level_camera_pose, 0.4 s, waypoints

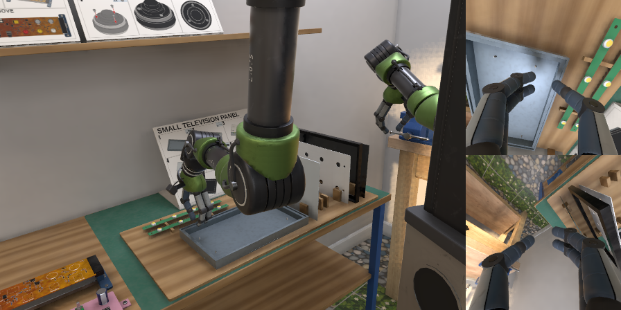R 481 303 1053, -1 97 24, -100 0 -3, 27, tips 0 -23 146, 12 22 147, -12 22 147. L -132 485 873, 3 100 -4, -69 5 72, 25, tips 0 22 145, 12 -20 146, -12 -20 146. Base. Camera 556, -2 33 94, 100 6 0
R620576513499597524400500497027t500500500i500500500m500500500 L467621468503600496431505572025t500500500i500500500m500500500 B500500500

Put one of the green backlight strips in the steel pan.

R620576513499597524400500497028 L458622490502600496443504582025
